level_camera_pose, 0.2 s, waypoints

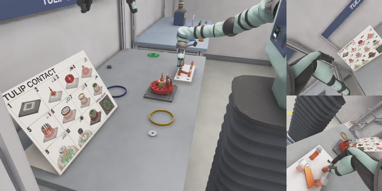R 225 496 1157, 0 100 0, -30 0 -95, 0, tips 13 32 105, 14 48 106, 5 37 59. L -68 62 449, 0 100 0, 99 0 -17, 81, tips 13 10 103, 18 -89 104, 3 -89 105. Base. Camera 563, 0 51 86, 100 -1 0
R556624539500600500470500405000t500500500i500500500m500500500 L483516362500600500599500483081t500500500i500500500m500500500 B500500500

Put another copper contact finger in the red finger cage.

R556620539500600501470501405000t501510497i501490496m500500499 L483516363500600500598500483081
